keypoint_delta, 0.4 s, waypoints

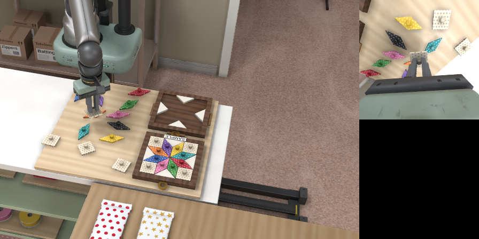R -215 1169 1291, -1 100 0, -85 0 -53, 13. Camera 1265, 5 68 73, 100 -7 0

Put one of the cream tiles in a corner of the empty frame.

R658500519486500498521500498
